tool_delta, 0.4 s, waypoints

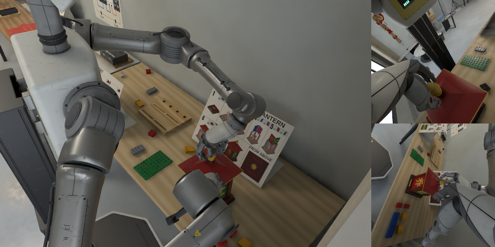R 99 698 438, 52 85 -4, -17 15 97, 104, tips 9 -10 133, 25 112 135, 7 113 135, -11 113 131. L 100 757 685, 0 100 0, 95 0 31, 43, tips 14 -21 134, 25 -81 135, 7 -81 135, -11 -44 65. Base. Camera 1031, 1 67 74, 100 -1 0

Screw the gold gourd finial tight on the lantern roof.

R500500500t500500500i500500500 L500500493500500500505t499504500i500496500m500496500r500501506
